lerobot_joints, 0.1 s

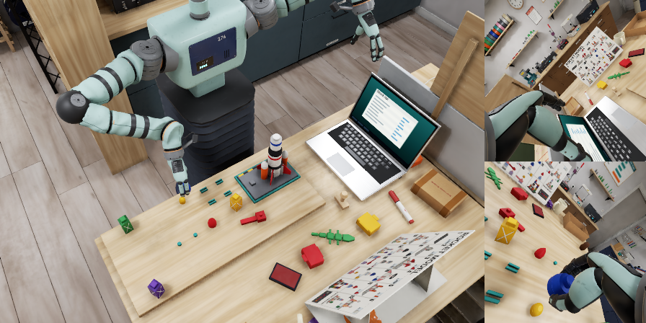R joints 83 87 -112 141 51 -82 139, 361 -310 125, 3 -2 -100, 93 -37 3, 31, tips 13 17 104, 18 61 105, 4 60 105. L joints 83 95 -47 110 123 -101 70, 438 339 440, 0 0 -100, -100 0 0, 81, tips 13 10 103, 18 -89 104, 3 -90 105. Torso joints 352. Base. Camera 1097 -550 1254, -51 32 -80, 56 83 -2
{"right_j1.pos": 83.2, "right_j2.pos": 86.7, "right_j3.pos": -111.7, "right_j4.pos": 141.2, "right_j5.pos": 50.7, "right_j6.pos": -82.2, "right_j7.pos": 139.3, "right_grip.pos": 39, "right_thumb_x.pos": 12.8, "right_thumb_y.pos": 17.0, "right_thumb_z.pos": 104.2, "right_index_x.pos": 18.3, "right_index_y.pos": 61.5, "right_index_z.pos": 105.4, "right_middle_x.pos": 3.7, "right_middle_y.pos": 60.0, "right_middle_z.pos": 105.3, "left_j1.pos": 83.2, "left_j2.pos": 94.8, "left_j3.pos": -47.3, "left_j4.pos": 110.3, "left_j5.pos": 123.0, "left_j6.pos": -100.6, "left_j7.pos": 70.5, "left_grip.pos": 100, "left_thumb_x.pos": 12.7, "left_thumb_y.pos": 10.3, "left_thumb_z.pos": 103.3, "left_index_x.pos": 17.8, "left_index_y.pos": -89.0, "left_index_z.pos": 104.3, "left_middle_x.pos": 3.4, "left_middle_y.pos": -89.5, "left_middle_z.pos": 105.2, "t1.pos": 352.4, "forward.pos": 0.0, "left.pos": 0.0, "turn_left.pos": 0.0}

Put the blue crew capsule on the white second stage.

{"right_j1.pos": 91.3, "right_j2.pos": 83.1, "right_j3.pos": -110.6, "right_j4.pos": 142.9, "right_j5.pos": 54.9, "right_j6.pos": -77.8, "right_j7.pos": 129.3, "right_grip.pos": 21, "right_thumb_x.pos": 13.8, "right_thumb_y.pos": 32.6, "right_thumb_z.pos": 101.1, "right_index_x.pos": 17.6, "right_index_y.pos": 51.9, "right_index_z.pos": 103.3, "right_middle_x.pos": 4.1, "right_middle_y.pos": 53.7, "right_middle_z.pos": 103.1, "left_j1.pos": 83.2, "left_j2.pos": 94.9, "left_j3.pos": -47.3, "left_j4.pos": 110.3, "left_j5.pos": 123.1, "left_j6.pos": -100.6, "left_j7.pos": 70.4, "left_grip.pos": 100, "left_thumb_x.pos": 12.7, "left_thumb_y.pos": 10.3, "left_thumb_z.pos": 103.3, "left_index_x.pos": 17.8, "left_index_y.pos": -89.0, "left_index_z.pos": 104.3, "left_middle_x.pos": 3.4, "left_middle_y.pos": -89.5, "left_middle_z.pos": 105.2, "t1.pos": 351.9, "forward.pos": 0.0, "left.pos": -0.1, "turn_left.pos": 0.0}
